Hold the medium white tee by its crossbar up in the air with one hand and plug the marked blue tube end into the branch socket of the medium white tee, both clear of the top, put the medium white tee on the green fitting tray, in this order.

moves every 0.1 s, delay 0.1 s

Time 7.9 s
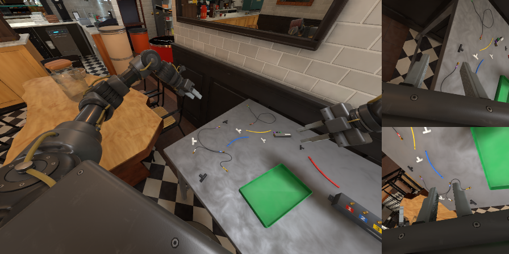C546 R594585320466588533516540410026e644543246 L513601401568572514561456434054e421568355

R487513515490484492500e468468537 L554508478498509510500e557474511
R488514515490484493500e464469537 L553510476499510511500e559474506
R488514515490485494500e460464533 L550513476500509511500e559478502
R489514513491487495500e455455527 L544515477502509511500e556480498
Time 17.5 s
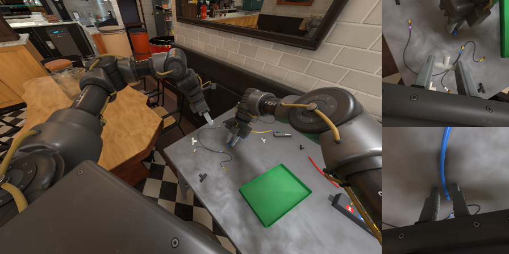C546 R553638350481597482568500426021e570545297 L524607359549586484512475404035e430548358

R500500500500500500479
hold
hold
hold
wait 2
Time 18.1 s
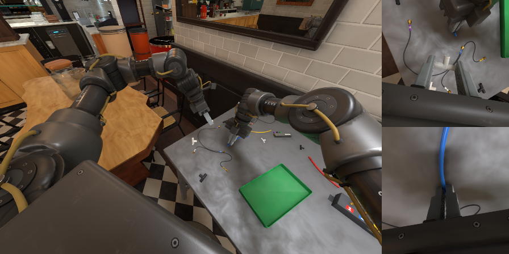C546 R553638350481597482568500426004e570545297 L524607359549586484512475404035e430548358

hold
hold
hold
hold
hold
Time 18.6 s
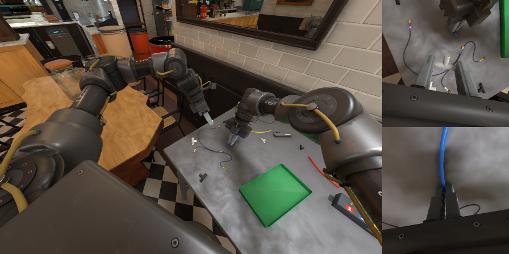C546 R553638350481597482568500426004e570545297 L524607359549586484512475404035e430548358

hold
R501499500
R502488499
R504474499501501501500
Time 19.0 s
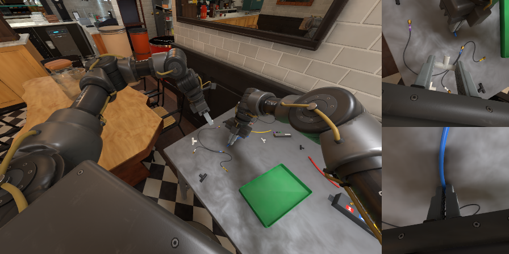C546 R553637350481597482568500426004e571543297 L524607359549586484512475404035e430548358

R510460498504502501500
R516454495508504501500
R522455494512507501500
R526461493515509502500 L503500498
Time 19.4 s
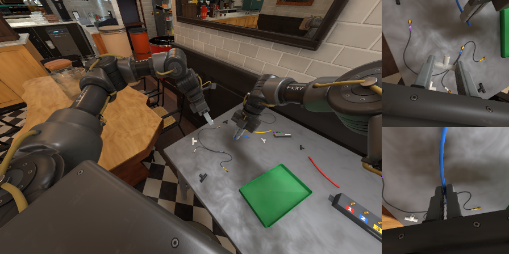C546 R558622349480598491565506424006e579531294 L524607359549586484512475404035e431548358

R528468493517510503500 L515500491
R528473492518510503500 L528500484
R527479492518510504500 L537501478
R526482492517509504500 L538501476
